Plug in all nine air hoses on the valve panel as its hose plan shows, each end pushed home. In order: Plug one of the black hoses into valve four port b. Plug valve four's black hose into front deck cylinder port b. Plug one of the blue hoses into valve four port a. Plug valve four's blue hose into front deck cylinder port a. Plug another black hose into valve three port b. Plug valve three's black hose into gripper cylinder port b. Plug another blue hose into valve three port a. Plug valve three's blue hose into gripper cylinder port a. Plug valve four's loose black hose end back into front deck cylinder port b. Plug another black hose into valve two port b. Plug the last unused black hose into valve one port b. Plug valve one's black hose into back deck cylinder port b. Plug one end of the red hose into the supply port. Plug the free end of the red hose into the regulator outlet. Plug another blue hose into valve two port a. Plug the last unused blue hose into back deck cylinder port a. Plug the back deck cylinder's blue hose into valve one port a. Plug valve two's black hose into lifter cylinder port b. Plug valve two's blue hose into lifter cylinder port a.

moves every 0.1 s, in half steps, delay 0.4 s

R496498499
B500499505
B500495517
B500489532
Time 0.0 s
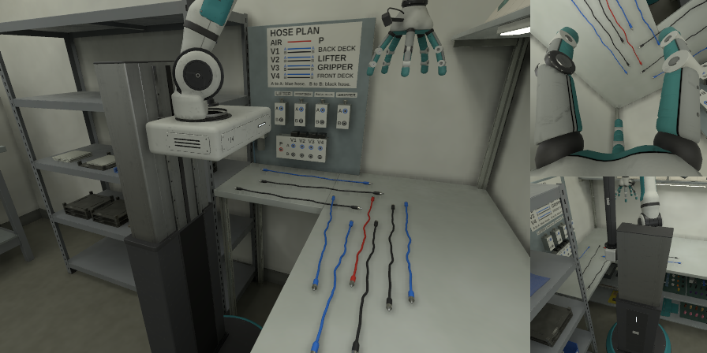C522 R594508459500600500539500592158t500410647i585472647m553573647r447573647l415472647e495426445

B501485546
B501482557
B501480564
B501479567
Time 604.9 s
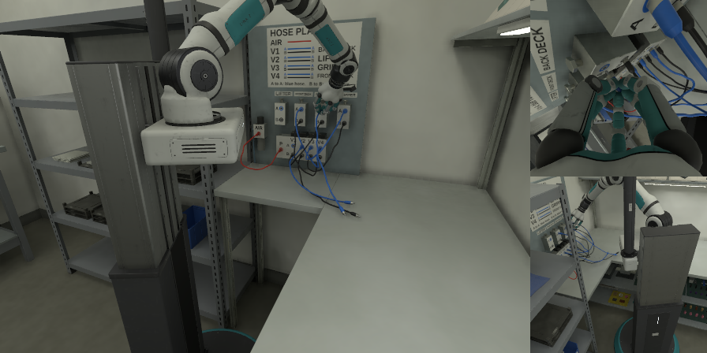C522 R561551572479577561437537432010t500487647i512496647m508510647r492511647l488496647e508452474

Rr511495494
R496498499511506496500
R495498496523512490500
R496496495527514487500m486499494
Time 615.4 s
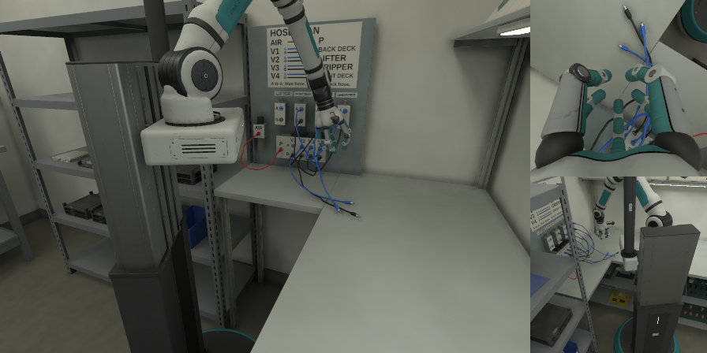C522 R564579509529595490445525580042t500471647i528491647m517524647r483523647l472491646e499441469

R488538483486518505500t500499500i500500501m500499500r499500500l500499500
R491524486492512504500i502499501m502502501r498502501l499499501
R493514490494508501500t500498501i504499502l497499502
R495508494497504500500
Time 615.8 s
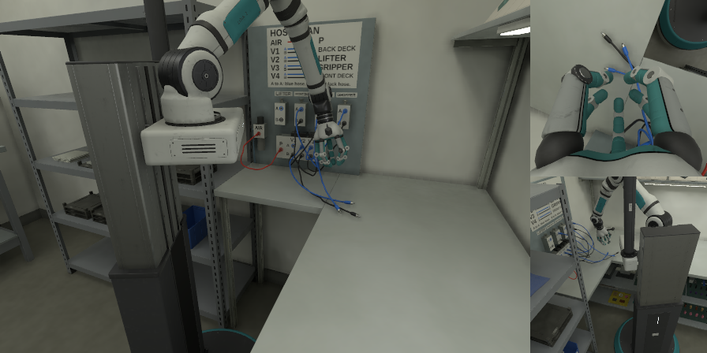C522 R561590504519594473458533585036t500473646i525492645m515521646r485521646l475492646e504449475

hold
R500498497500500500500
hold
R497498498
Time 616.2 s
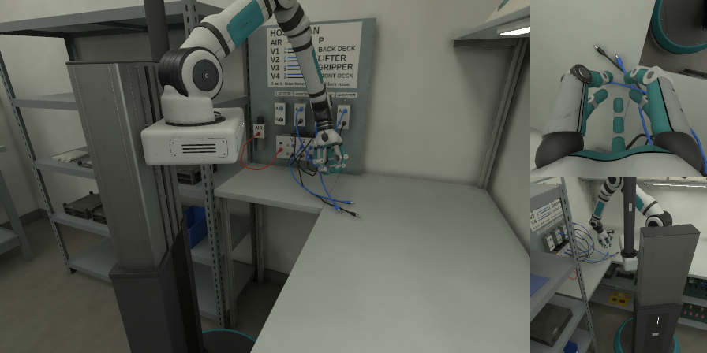C522 R560596502514593466465537586037t500473646i526492646m516521646r484521646l474492646e508456479

hold
R498500496t500501500i499500500m499499500r501500500l502500500
R503512490503500502500
R504528481506500505500t500504499i494502498m496495498r504495498l506502498
R509544472511500506500t500502500i498501500m499499500r501498500l501501500
R512558464514500505500t500502499i497501499m498498499r501498499l503501499
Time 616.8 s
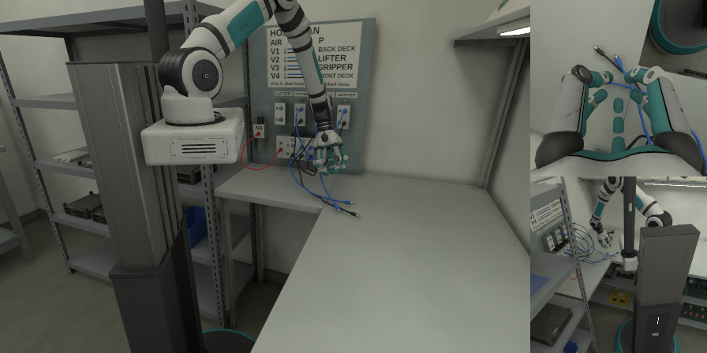C522 R560596501514593465465537586037t500473646i526492646m516522646r484522646l474492647e508456479

R514566461515502504500t500499501i501500501m501501501r499501501l499500501
R513568460516502505500t500501500i498500500m499499500r501499500l502500500
R508558469513500502500t500504499i494502498m497495498r503495498l506502498
R506546479509500502500t500500501i501500501m501501501r500500501l499500501
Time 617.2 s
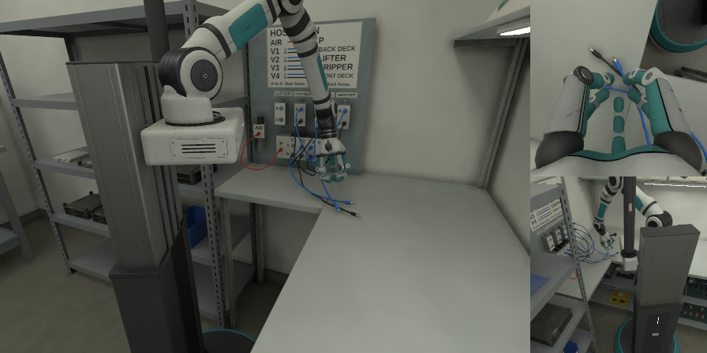C522 R562606496510596472464530588031t500476646i523493646m514519646r486519645l477493646e514460477

R500534493i502499501l497499501
R498524499t500497501r498503502
R497514500
R497508500t500502500i499501500m499499500r501499500l502501500
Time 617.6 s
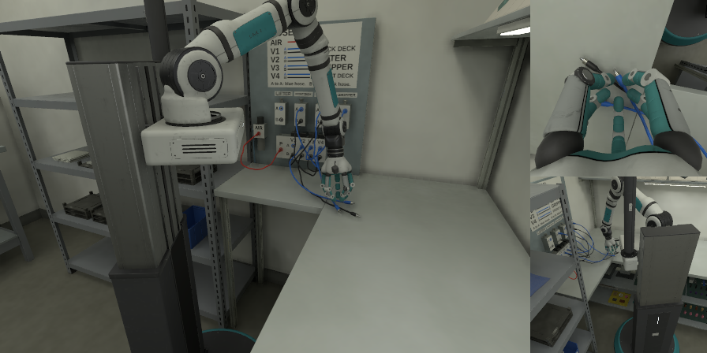C522 R564620490507598481464520591026t500478646i520494645m512517645r488517645l481494645e521468474

R496504502t500504498i496501498m498497498r502497498l504501498
R496502502t500506498i493503497m495494497r505494497l508503497
R496502502t500502500i498501500m499498500r501498500l502501500
R495502504t500502501i498501501m498497501r501498501l502501501
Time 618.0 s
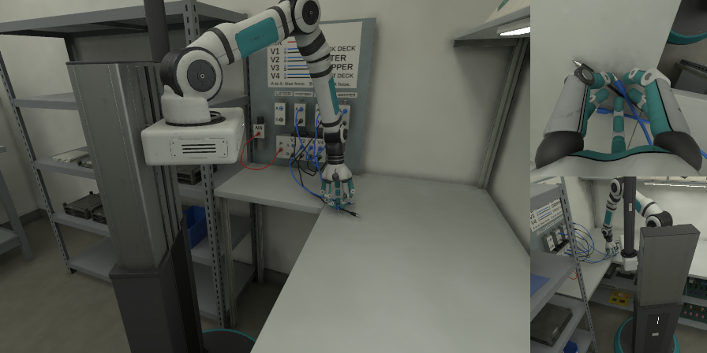C522 R565624490507598481464520591033t500475647i523492647m514520647r486519647l476492647e523471474

R496500505t500502502i499500502r501499502l502500502
Rt500504501i497501501m498497501r502498501l504501501
Rt500505500i496501500m497497500r503497500l505501500
Rt500503499i497501499m499498499r502498499l503501499
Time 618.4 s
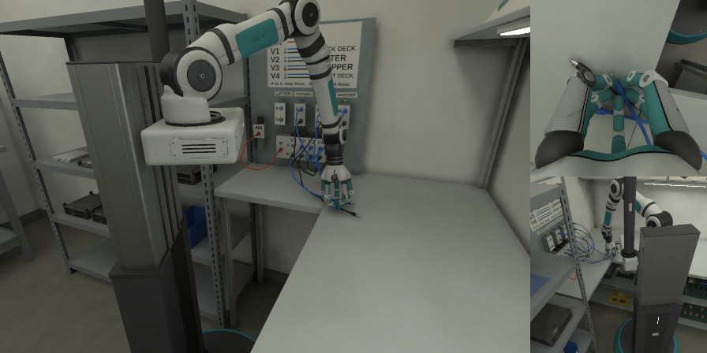C522 R564625491507598481464520591024t500480646i519494646m512516646r488516646l481494646e523472475

Rt500506497i492502496m495494496r505493496l508503496
Rt500502500i498501500m498498500r502497500l502501500
Rt500501499i499500499m498499499r502498499l502501499
Rt500503498i496501498m495496497r505495497l505501497
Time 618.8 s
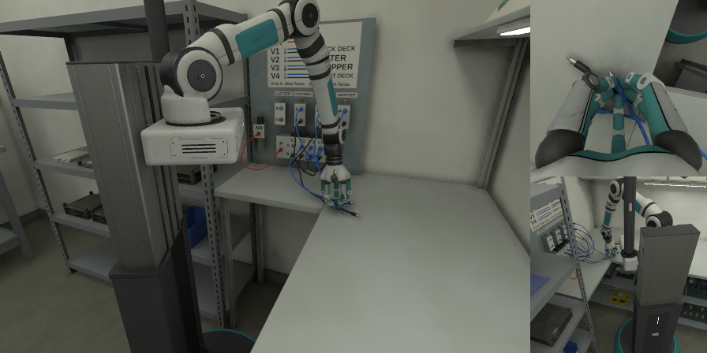C522 R564625492507598481464520591017t500484647i516495647m510514647r490514647l485495647e522473476

Rt500505498i494502497m494494496r506494496l506502497
hold
Rt500503499i497501499m496497498r504496497l503501499
R497498500
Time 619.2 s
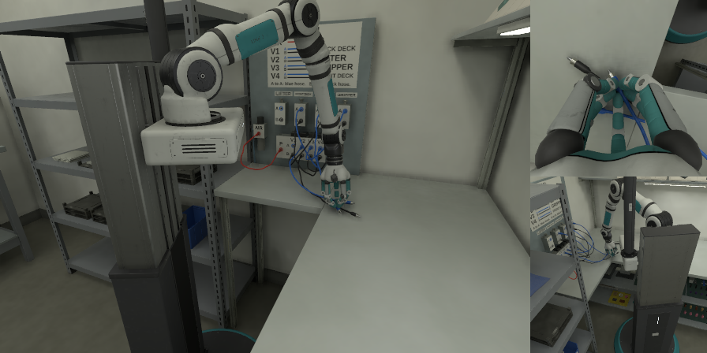C522 R564625492507598481464520591013t500487646i513496645m510511646r490512647l488496646e522472476

Rm495496497l504501498
R498494499t500504498i496501498r505495496
R497490500
R496484502t500497501i504499502m499501501r501501501l497499502
R495474504t500499501i501500501m498500500r502500500l499500501
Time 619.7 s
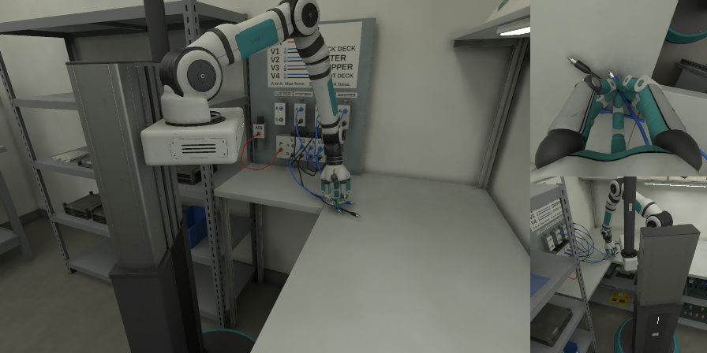C522 R564625492507598481464520591010t500488645i511497645m510510646r491511646l490497645e522472476

R495462506t500503499i497501498m495496497r505496497l504501498
R496450509t500506497i493502496m493493494r507493494l508502495
R493444510t500500501i501500502m498500500r502499500l499499501
R493448510t500501500i500500501m497499499r503498499l501500500
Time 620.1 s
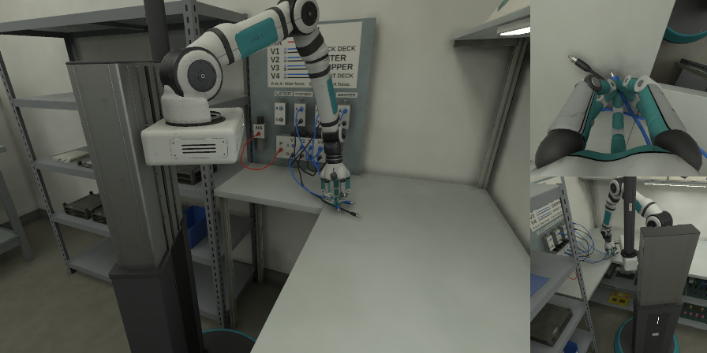C522 R563623493507598481464520591012t500487646i512496645m510511647r490511647l489497646e521470476

R495460506t500503498i497501498m495496497r505496497l504501498
R498476503t500503498i497501498m495496497r505496497l504501498
R499488502
hold
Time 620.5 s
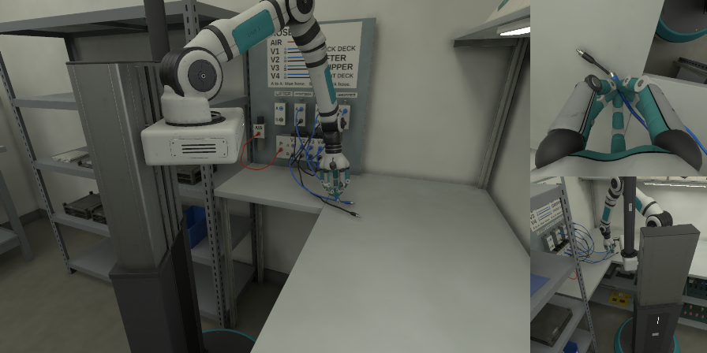C522 R562612495507598482464520591011t500488646i511496646m510511647r491511647l489497646e517461474

hold
hold
R490490503498494499500t500504499i496501498m494495497r505495497l505501498
R482480507497486498500t500504498r505494496l505502497
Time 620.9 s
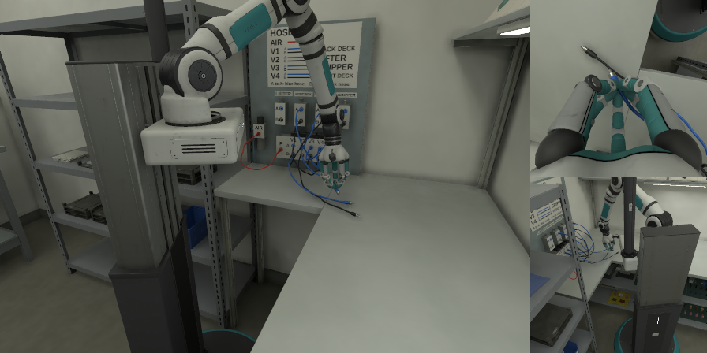C522 R562608496507598481464520591010t500488646i511497645m510510646r491510646l490497645e515459474

R476470512497478498500
R472462514495472496500t500503499i497501499m495496497r505496497l504501498
R468458516494468495500t500502499i498501499m496497498r504497498l503501499
R467456518494466495500
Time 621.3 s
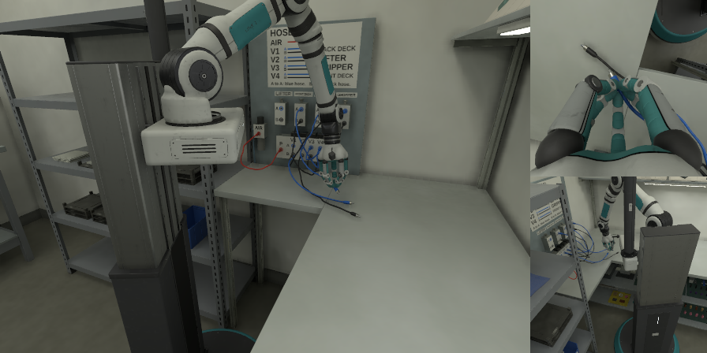C522 R561606497509598481459521589009t500488646i510497645m509510647r491510647l490497645e513458474

R466454519494466495500
R466456519492466494500
R466458519492464494500
R464460518494466495500i499500500m496498498r504497498l502500499
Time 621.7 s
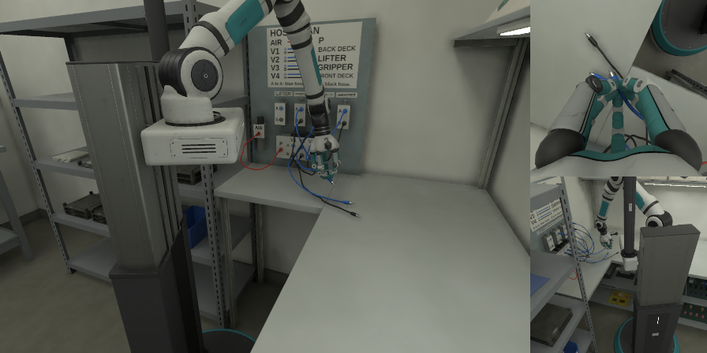C522 R554597501517596480440527576010t500488646i510497645m509510647r491510647l490497646e505450475

R463462520495466494500t500501499r503498498l501500499
R464466521495466494500i500499500m497499498
R462470521494466495500t500501500l501500500
R460474523492466494500i499500499m496498498l502501499
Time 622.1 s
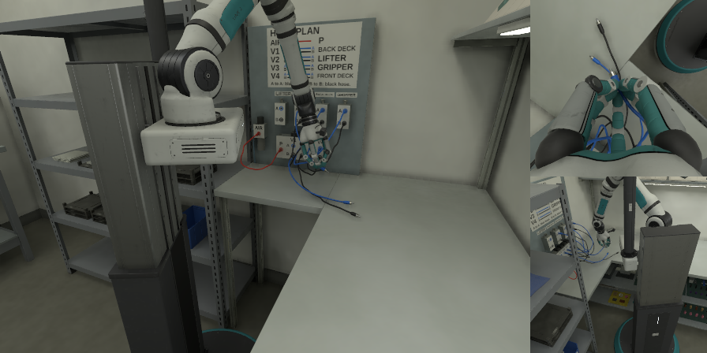C522 R547588506527594480424533555010t500488646i510497645m510510647r491510647l490497646e495443475

R460476523492466494500t500504498i497501498m495496497r505496497l504501498
R460478523494464495500t500504498
R460480523494464495500
R459482525494466495500t500502499i498501499r504497498l503501499
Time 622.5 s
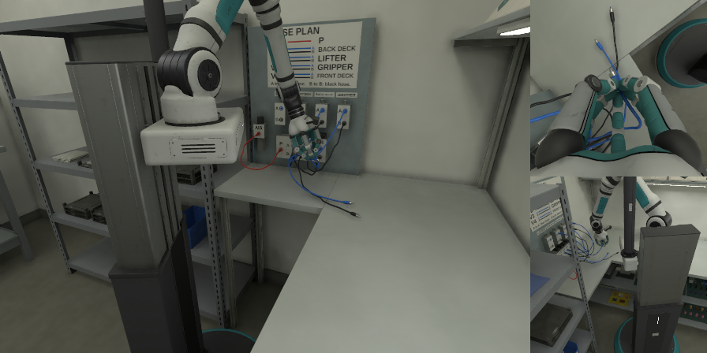C522 R539581511536592484414540531011t500487647i511496646m510511647r491511647l490497646e487438474

R458484526492466494500m496497498l502501499
R460486527493466492500i499500500
R458488526495466494500m496498498r503497498l502500499
R458490526494466495500t500501499r503498498l501500499
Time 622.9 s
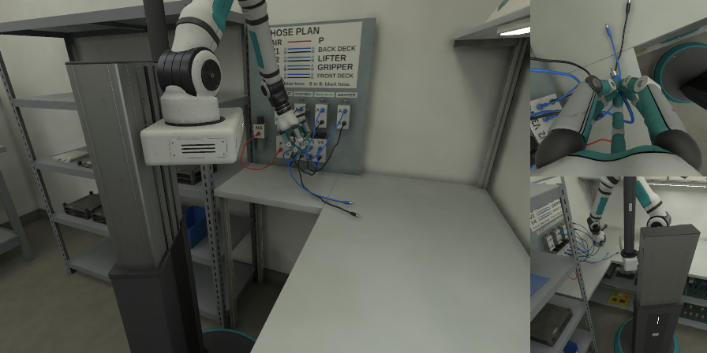C522 R531577517544589490411544505010t500488646i511497645m510510647r491510647l490497646e479435474

R458492526494466495500i499500500
R458494526493464492500t500501500i500500501m497498499l501500500
R457494528493464492500t500503499i498501499m495497497r504496497l503501498
R459494529495466494500i497501498m495496497r505496497l504501498
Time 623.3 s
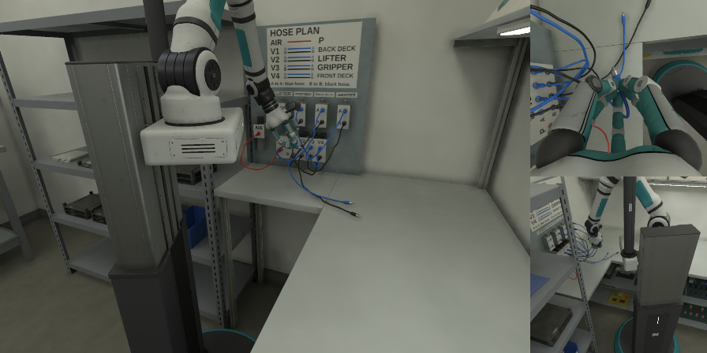C522 R522574523550586498415549479011t500488646i511496645m510511647r490511647l490497646e473433474

R460496530495466494500
R463498533493466492500i498501499
R465498534493466492500t500502499i499500499m496497498r504497498l502500499
R468500536494466491500i499500500m497498498l501500500
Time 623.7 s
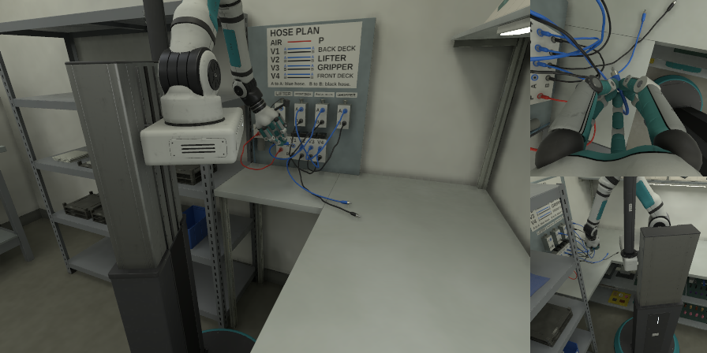C522 R512573530554584507427551455011t500488646i511497646m509511647r490511647l490497646e467433475

R473504537494466491500t500501500
R477506540494466491500i500500501r503498498
R485508546494466488500m497498499l501500500
R495512551494466488500r503498499
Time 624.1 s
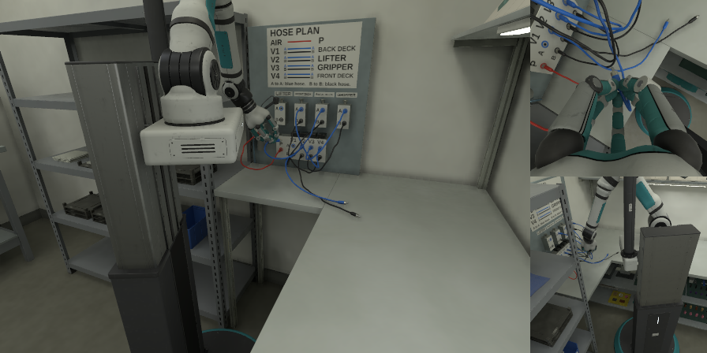C522 R504573539557580518446553435011t500488646i511496645m510511647r490511647l490497646e463434477

R510520557494468485500
R527528565495470484500i499500499
R543536569495472484500
R555540571496476485500
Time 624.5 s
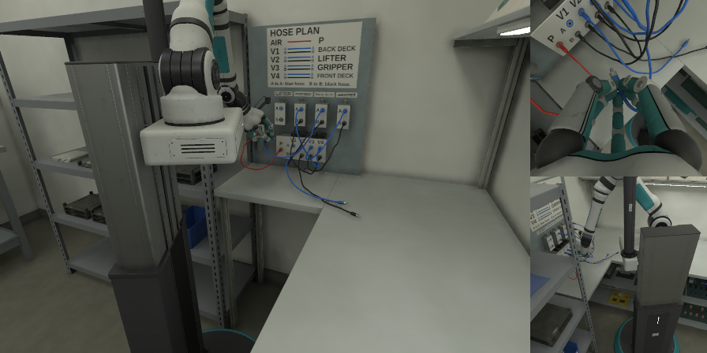C522 R501575548558577527466553422012t500488647i512496647m510511647r490511647l490497646e461436481

R560542567500480487500
R559544561502486487500
R555544553507494490500
R549540544509500494500
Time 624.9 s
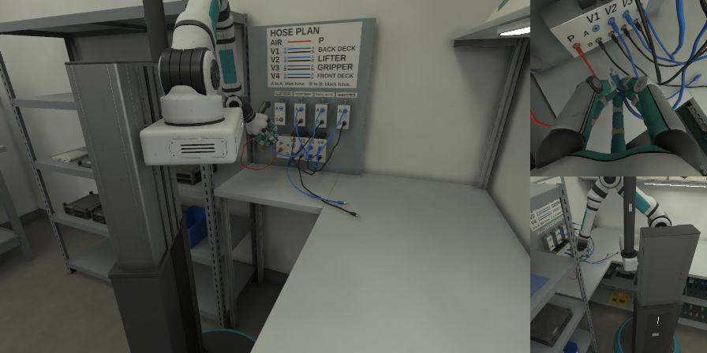C522 R509583566560571538494551414012t500488647i511496646m510511648r490511648l490497647e465449494

R539530534508504496500t500499500i501500501m497499499r502499499l498499500
R529520524507504498500r503499499
R516510515
R508502509m496499498r504499498
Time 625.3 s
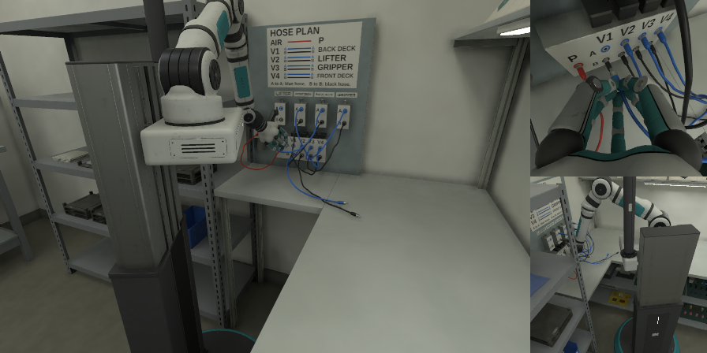C522 R521593579562565543502554416011t500488647i511496646m510511648r490511648l490497647e472463503

R504498505
R502498501m495499498
Rm495499498r505499498
hold
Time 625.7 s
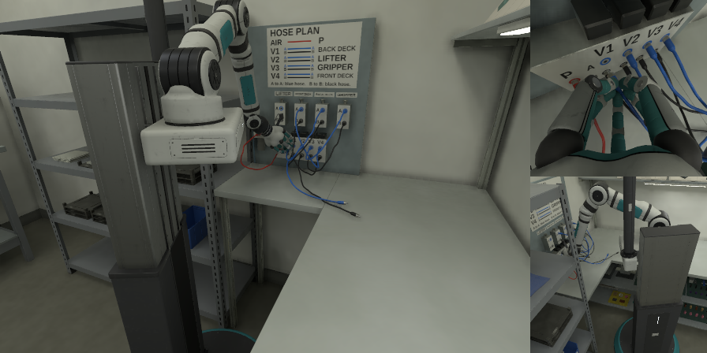C522 R525596584564563544502556417012t500486647i513496647m510511648r490511648l488496647e474468505

hold
Rm494498498r506499498
hold
R501498498
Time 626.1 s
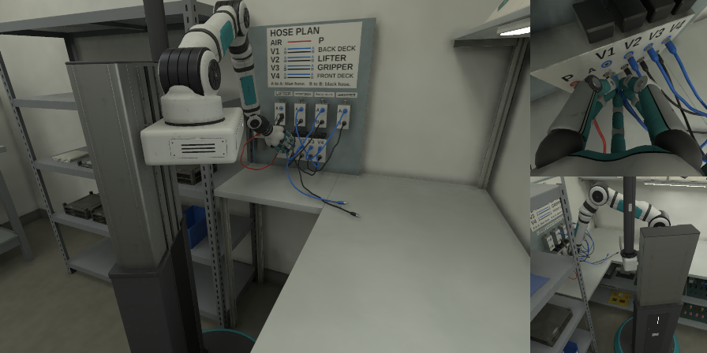C522 R525596584564563544502556417012t500486647i513496647m509511647r491511647l488496647e474468505

Rm494498497r507498497
hold
hold
R500498497t500501499m493498497r508498497
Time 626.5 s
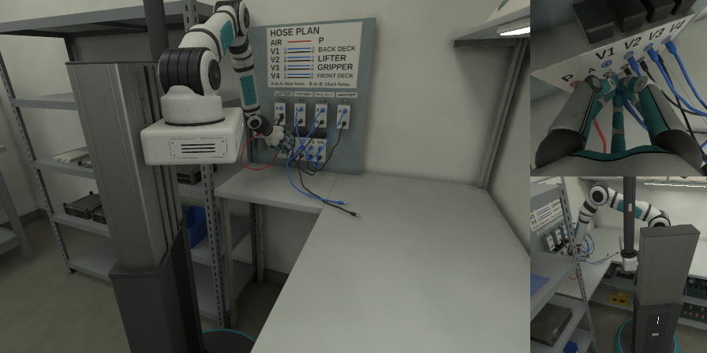C522 R526596584564563544502556417012t500486647i513496647m509511647r491511647l488496647e474469505

R503498500499500502500
R505496506496496502500
R504496508496494502500
R504498505r509498497
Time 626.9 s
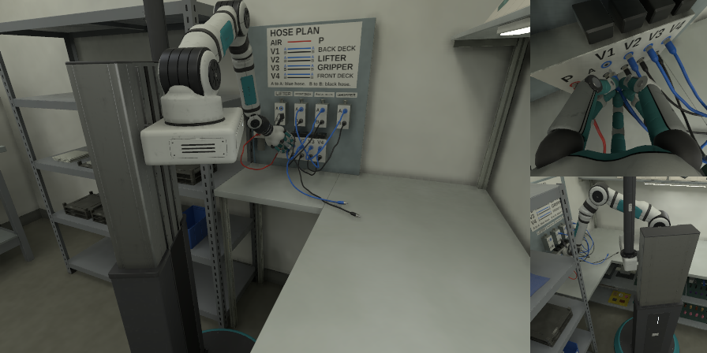C522 R526596584564563544502556417011t500486647i513496647m509511647r491511647l488496647e474469505

R502498504m492498497
R500498503
R500498503
hold
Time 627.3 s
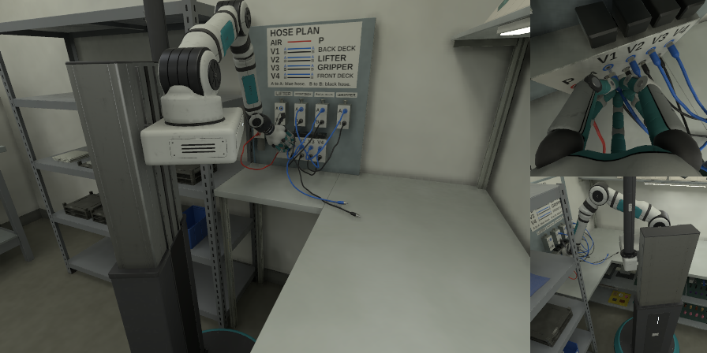C522 R527596586562565544503554416011t500487647i513496647m509511647r491511647l488496647e475468505

R501498498505496496500m491497497r509498497
R501498496516490492500
R499500494526486489500m491497496
R499500494528484489500m491497496r509498496
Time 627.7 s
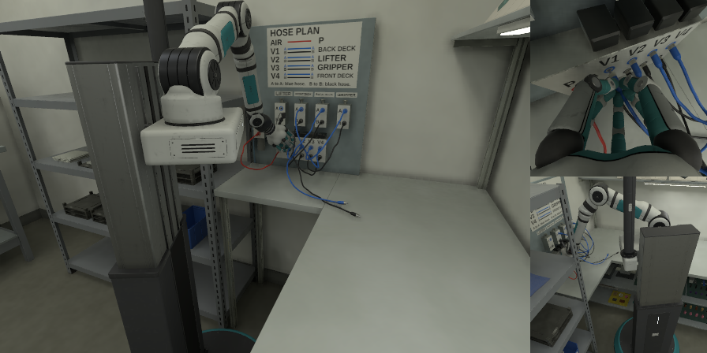C522 R527596587562565544503554416011t500487647i513496647m509511647r492511647l488496647e475469505

R500500497528482489500
R500502497527482487500m491497496r509498496
R501502498527482487500r510498496
R503502500528482489500m491497496
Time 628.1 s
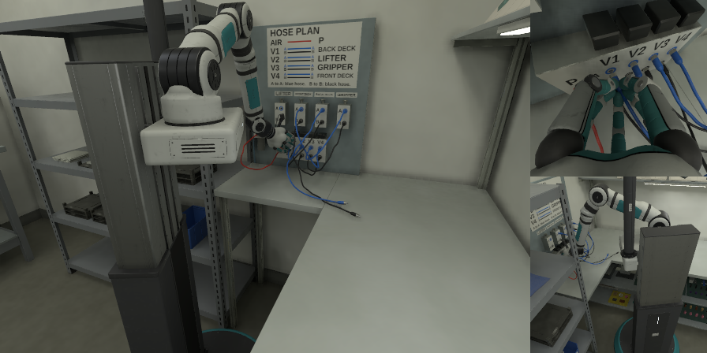C522 R527596586561553559515566426011t500487646i513496647m508511647r492511647l488496647e477471506

R502500501523486490500r510497496
Rm491497495
R502496501504498498500
Rm491497496r510498496
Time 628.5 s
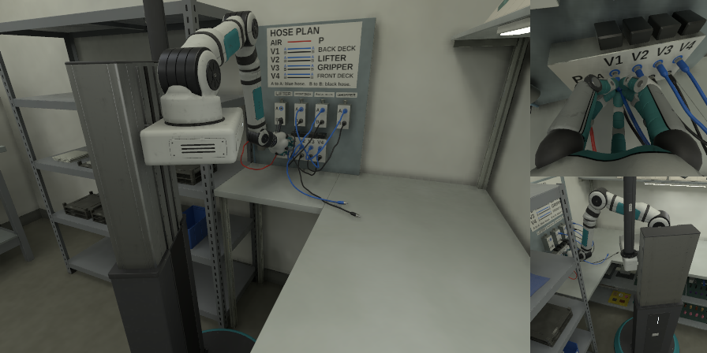C522 R527596586555534576529578444010t500487646i513496647m508511647r492511647l488496647e482478507

hold
R504498501
R505498504m490498496
R507496508
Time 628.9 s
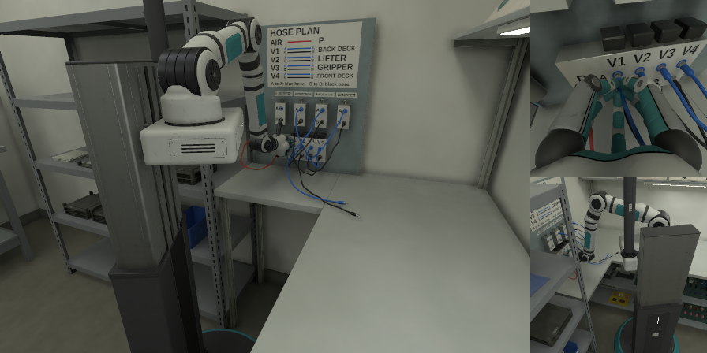C522 R526596587553529580532580449009t500487646i513496647m508510646r493510646l488496647e483481507

R508496509r509499497
R510496510m490499497r509500497
R509496512
hold
hold
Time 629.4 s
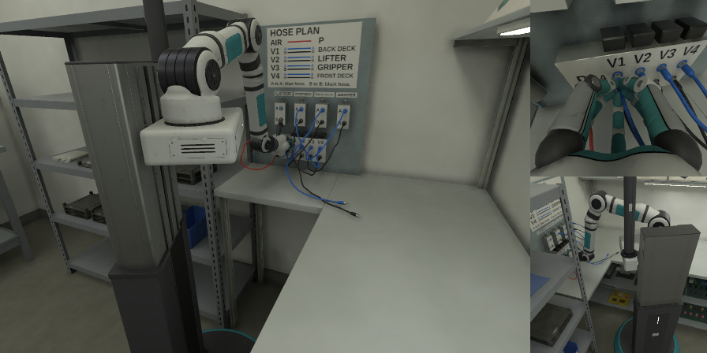C522 R526596587553529579532580449008t500487646i513496647m508509646r493509646l488496647e483481507

Rm490500498r509501498
hold
hold
Rr510501498
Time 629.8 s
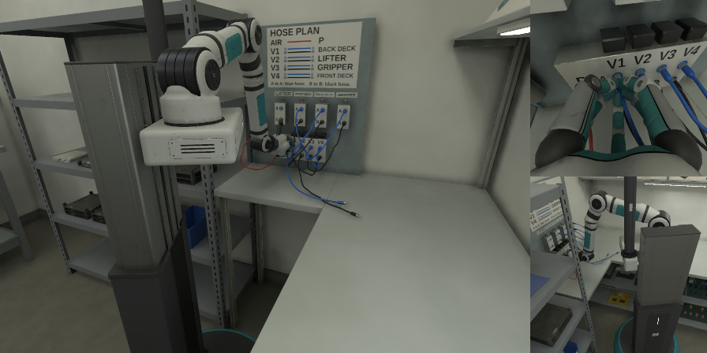C522 R527596587553530579532580449009t500487646i513496647m508509646r492509646l487496647e483481507

R508496509t500503500i496501500m498501500r503501500l503501500
R510498507t500505500i494502499m500501500r501501500l505502500
R510500507i494502499r500501500
R509502504t500506499i492503501m499500500l507502500
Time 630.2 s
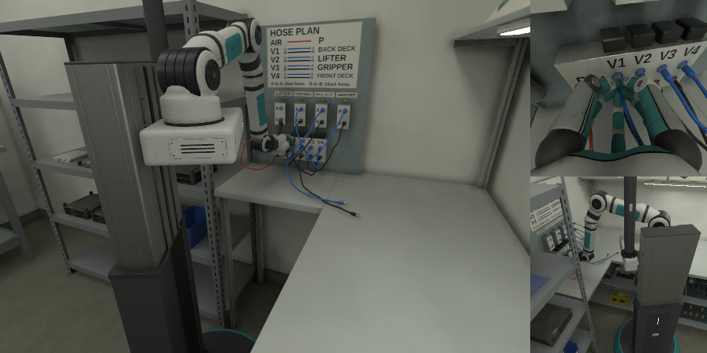C522 R527596587553530579532580449009t500487646i513496647m507510646r492510646l487496647e483481508

R506504499t500507499i494501501m499500500l507502501
R504502498t500507499i497500497l503500498
R504500498t500508498r502499499
Rt500510498i496500496m498498499l504500496
